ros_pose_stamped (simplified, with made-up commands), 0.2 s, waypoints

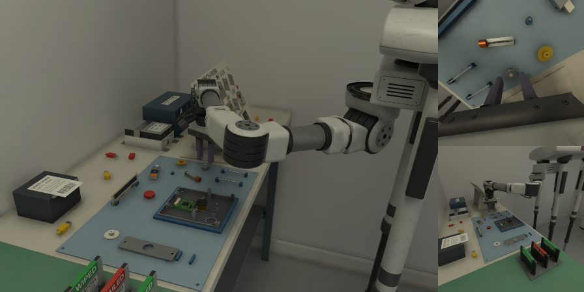R 699 16 42, 0 1 -100, 98 -21 0, 34. Base. Camera 192 977 584, 39 -82 -42, -90 -44 3
pose: {position: {x: 0.6987, y: 0.0157, z: 0.0419}, orientation: {x: -0.779, y: -0.627, z: -0.002, w: 0.003}}
gripper: {position: 0.0345}
base: {forward: 0.0000, left: 0.0000, turn_left: 0.000}

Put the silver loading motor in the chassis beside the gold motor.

pose: {position: {x: 0.6994, y: 0.0162, z: 0.0284}, orientation: {x: -0.779, y: -0.627, z: -0.002, w: 0.003}}
base: {forward: -0.0006, left: -0.0004, turn_left: 0.000}
